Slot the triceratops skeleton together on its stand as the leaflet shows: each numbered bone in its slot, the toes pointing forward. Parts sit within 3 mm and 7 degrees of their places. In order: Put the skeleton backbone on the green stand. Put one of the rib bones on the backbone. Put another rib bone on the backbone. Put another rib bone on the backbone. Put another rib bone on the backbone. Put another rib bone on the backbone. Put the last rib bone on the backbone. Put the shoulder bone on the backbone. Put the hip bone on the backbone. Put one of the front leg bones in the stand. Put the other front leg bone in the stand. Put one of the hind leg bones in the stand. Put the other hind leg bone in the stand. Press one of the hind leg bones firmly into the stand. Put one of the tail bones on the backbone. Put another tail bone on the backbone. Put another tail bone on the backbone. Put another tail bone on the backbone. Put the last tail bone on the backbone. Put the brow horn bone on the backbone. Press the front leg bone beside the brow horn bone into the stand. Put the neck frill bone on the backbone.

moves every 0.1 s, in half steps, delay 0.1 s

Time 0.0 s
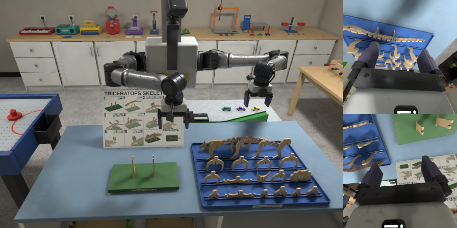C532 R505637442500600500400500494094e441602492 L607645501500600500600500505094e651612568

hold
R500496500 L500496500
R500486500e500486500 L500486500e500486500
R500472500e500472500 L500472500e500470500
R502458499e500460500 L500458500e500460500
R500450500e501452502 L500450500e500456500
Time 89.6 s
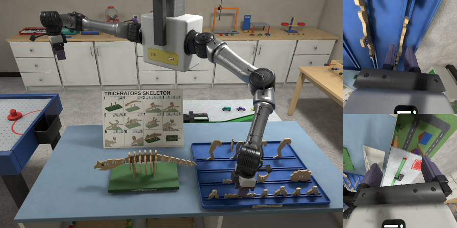C532 R357602548500600500447500585094e355574628 L573693408500600501504501400024e597604473

L500504500
hold
L500502500500500500476
hold
L500500500
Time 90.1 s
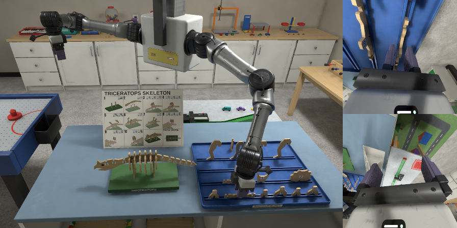C532 R357602548500600500447500585094e355574628 L573694408500600500504500400024e596604473

hold
hold
hold
hold
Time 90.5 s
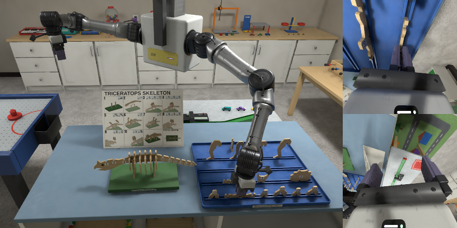C532 R357602548500600500447500585094e355574628 L573694408500600500504500400005e596605473

hold
L500482500
L500462500
L496438500
L488424503500504500500
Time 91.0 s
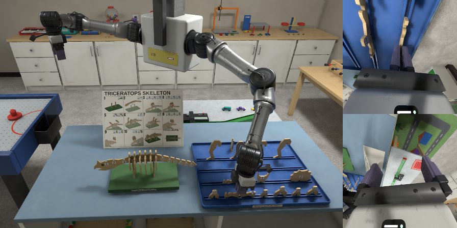C532 R357602548500600500447500585094e355574628 L573691408500600500504500400005e598603473

L468414506500512500500
L450416510500518500500
L430428513500526500500
L416444517500532500500
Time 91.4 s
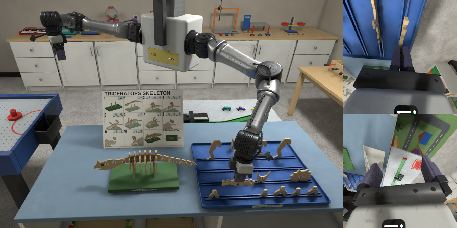C532 R357602548500600500447500585094e355574628 L567674409500600500497500400005e602596476

L404460520502536499500e476486480
L399470520500536500500e468492475
L399472520501538502500e461500472
L401474522501538502500e460502473
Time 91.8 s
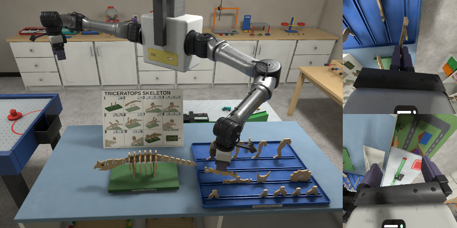C532 R357602548500600500447500585094e355575628 L548664413501600499473500404005e598594472

L398476521500538500500e453496470
L398476521500536500500
L399474520500536500500
L401474519500538500500
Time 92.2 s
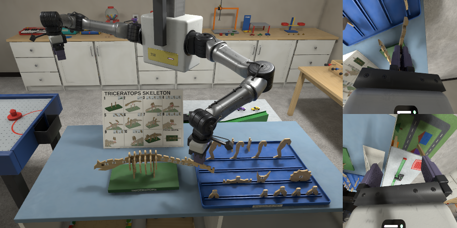C532 R357602548500600500447500585094e355575628 L527659417500600500448500415005e589594467

L399474520500538500500
L398474521501538502500
L399474520501538502500
L399474520500538500500e427490477
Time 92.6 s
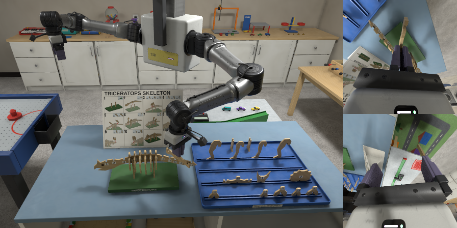C532 R357602548500600500447500585094e355575628 L506654422500600500427500432005e577594461

L399474520500536500500e423488479
L399474520500536500500e421490483
L401476522500538500500e415492485
L399476520500538500500
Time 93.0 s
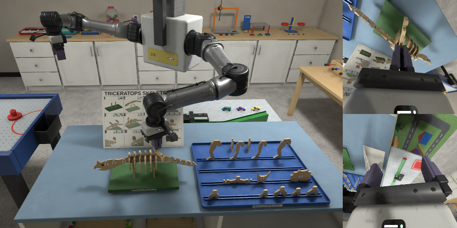C532 R357602548500600500447500585094e355574628 L486648426500600500411500453005e561592457

L402480521500536500500
L408484519500534500500
L417504519500530500500
L430524516500526500500
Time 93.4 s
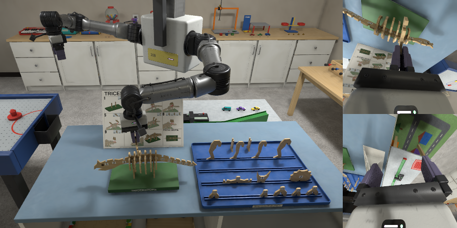C532 R357602548500600500447500585094e355575628 L465644430500600500402500478005e543591455

L448548511498520501500
L465562508498514501500
L482564504e475526506
L492556503
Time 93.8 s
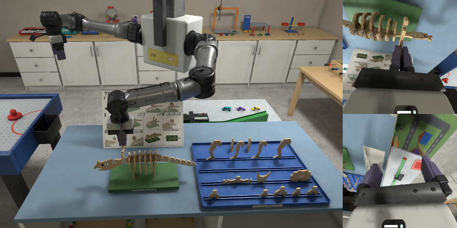C532 R357602548500600500447500585094e355575628 L454653433500600500400500493005e531596457

L499540498
L500528500
L500512500500502500500
L500506500
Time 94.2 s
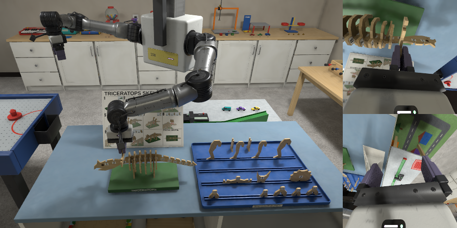C532 R357602548500600500447500585094e355575628 L453662433500600500400500494005e529600457

hold
hold
hold
L500502500
L500506500
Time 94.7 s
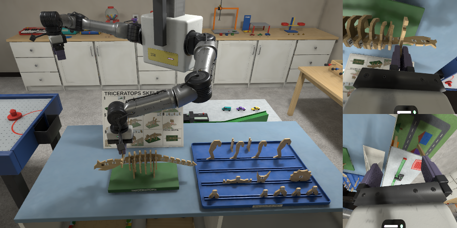C532 R357602548500600500447500585094e355575628 L453663433500600500400500495005e529600457

L500510500
L500512500
L500512500
L500512500
